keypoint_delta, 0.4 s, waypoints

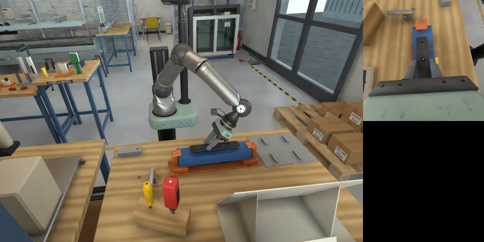R 99 601 722, -61 79 -8, -13 0 99, 33. Base. Camera 716, -2 54 84, 100 4 0

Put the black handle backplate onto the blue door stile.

R500516500495501533504501467
